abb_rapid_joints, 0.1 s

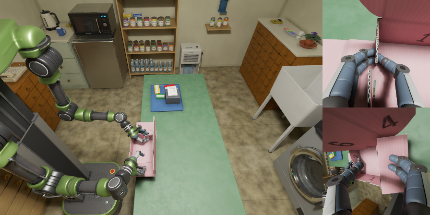R joints 7 -1 107 74 -84 91, 529 -94 977, 37 51 -78, -2 -83 -56, 57, tips 0 -38 145, 12 37 147, -12 35 147. L joints -4 -13 103 51 -51 55, 538 128 866, 76 -1 -65, -1 -100 0, 0, tips 0 5 144, 12 -8 145, -12 -8 148. Torso joints 684. Base. Camera 643 -489 1870, 0 67 -74, 100 -1 -1
T_ROB_R: MoveAbsJ [7.0,-1.0,107.3,73.8,-84.0,90.8], vmax, fine, tool0;
T_ROB_R: g_MoveTo 56.5;
T_ROB_R: Set_thumb [0.0,-37.8,145.1];
T_ROB_R: Set_index [11.5,36.7,146.5];
T_ROB_R: Set_middle [-11.5,35.0,146.6];
T_ROB_L: MoveAbsJ [-3.8,-13.4,102.7,51.3,-51.5,54.5], vmax, fine, tool0;
T_ROB_L: g_MoveTo 0.0;
T_ROB_L: Set_thumb [0.0,5.5,144.3];
T_ROB_L: Set_index [11.5,-8.2,145.0];
T_ROB_L: Set_middle [-11.5,-7.8,147.6];
Set_torso [684.0];
Set_base [0.0,0.0,0.0];

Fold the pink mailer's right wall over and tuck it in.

T_ROB_R: MoveAbsJ [16.8,1.3,102.2,80.9,-89.3,83.4], vmax, fine, tool0;
T_ROB_R: g_MoveTo 58.8;
T_ROB_R: Set_thumb [0.0,-37.8,145.3];
T_ROB_R: Set_index [11.5,36.4,146.3];
T_ROB_R: Set_middle [-11.5,38.0,146.7];
T_ROB_L: MoveAbsJ [-3.6,-13.1,100.2,53.3,-50.3,51.6], vmax, fine, tool0;
T_ROB_L: Set_thumb [0.0,-21.6,127.4];
T_ROB_L: Set_index [11.5,12.2,136.2];
T_ROB_L: Set_middle [-11.5,18.3,133.2];
Set_torso [683.1];
